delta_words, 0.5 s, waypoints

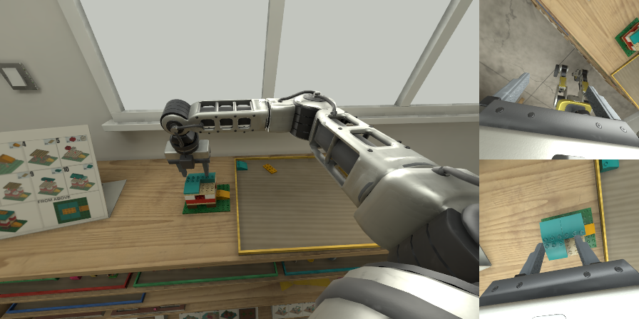R -141 326 396, -3 96 27, 100 1 7, 59. L -347 60 41, 0 100 0, 84 0 54, 110. Base. Head -33 35. Camera 457, 0 57 82, 100 0 0

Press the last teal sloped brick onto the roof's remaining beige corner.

R right 71 down 25 away 88 tipaway 0 close 32 L right 0 B500500500
